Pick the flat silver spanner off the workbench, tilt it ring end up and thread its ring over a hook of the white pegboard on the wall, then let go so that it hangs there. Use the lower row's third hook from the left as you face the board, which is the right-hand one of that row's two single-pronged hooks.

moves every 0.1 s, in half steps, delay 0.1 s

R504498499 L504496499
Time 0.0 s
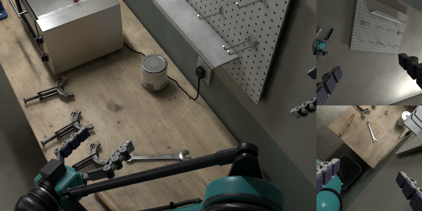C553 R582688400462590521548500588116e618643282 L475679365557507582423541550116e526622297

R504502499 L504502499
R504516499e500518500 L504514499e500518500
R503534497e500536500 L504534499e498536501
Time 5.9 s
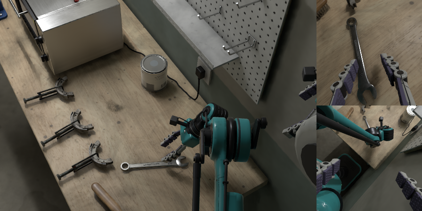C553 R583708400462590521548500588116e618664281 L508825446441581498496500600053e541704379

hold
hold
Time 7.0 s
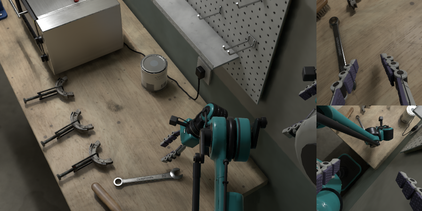C553 R583708400462590521548500588116e618664281 L507825446441581498496500600053e541703379

L458494425501488497500
L450496413501484497500
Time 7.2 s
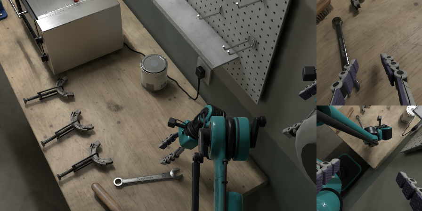C553 R583708400462590521548500588116e618664281 L506825443441581497495500600053e539701379

L450498411501484497500
L457502423499488498500
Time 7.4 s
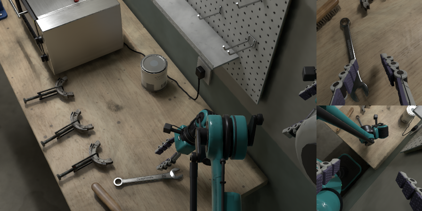C553 R583708400462590521548500588116e618664281 L503825438442581496492500600053e537699378

L469504440499490498500
L482502462
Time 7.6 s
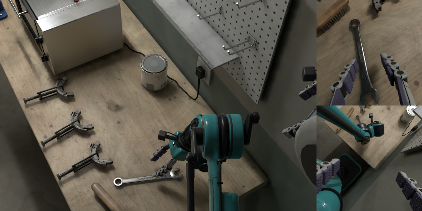C553 R583708400462590521548500588116e618664281 L499825431443582494488499599053e535697377

L490500480
hold
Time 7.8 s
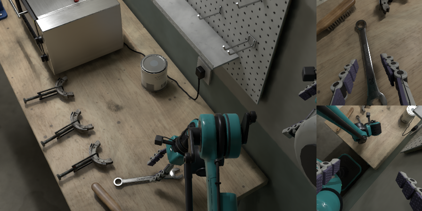C553 R583708400462590521548500588116e618664281 L496825426443582492485500599053e534696377

hold
hold
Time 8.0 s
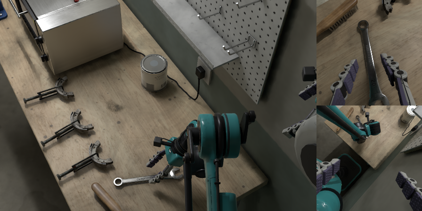C553 R583708400462590521548500588116e618664281 L496825425443582492485500599053e533696377

hold
L497506497
L494516495
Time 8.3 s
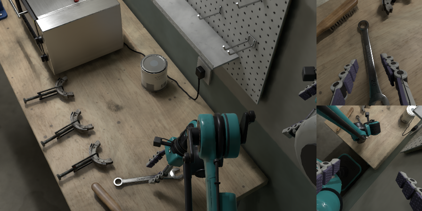C553 R583708400462590521548500588116e618664281 L496826425443582491485500599053e533696377

L494526495
L494530495
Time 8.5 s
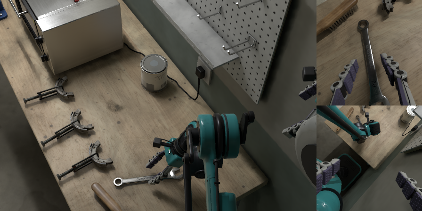C553 R583708400462590521548500588116e618664281 L495827425443582491485500599053e533697377

L497526497
L497520497
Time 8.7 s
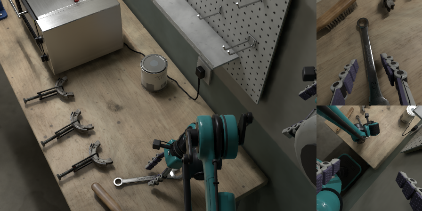C553 R583708400462590521548500588116e618664281 L495830425443582491485500599053e533699378

hold
L499504498
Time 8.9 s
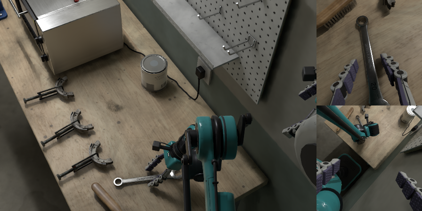C553 R583708400462590521548500588116e618664281 L495831425443582491485500599053e532701379

hold
hold
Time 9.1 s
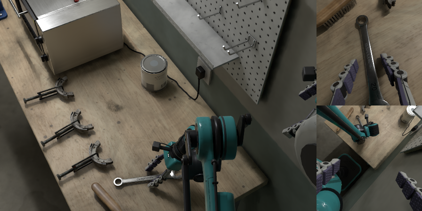C553 R583708400462590521548500588116e618664281 L495832425443582491485500599053e532702379

hold
L499498498500500500460
L499498498500500500460
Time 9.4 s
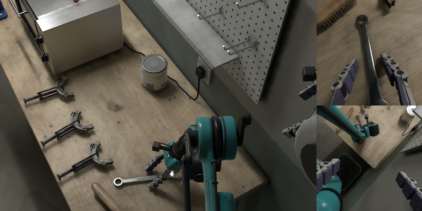C553 R583708400462590521548500588116e618664281 L495832425443582491485500599053e532702379

L499498496500500500460
L499498496500500500460
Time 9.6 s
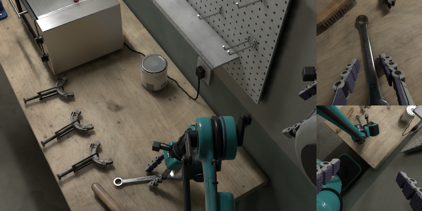C553 R583708400462590521548500588116e618664281 L495832425443582491485500599038e532702379

L499498496500500500474
hold
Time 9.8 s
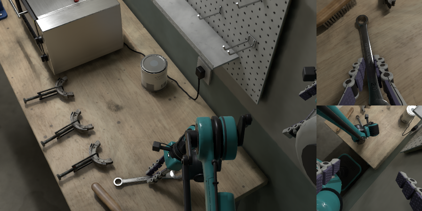C553 R583708400462590521548500588116e618664281 L495832425443582491485500599020e532702379

hold
hold
L495480506
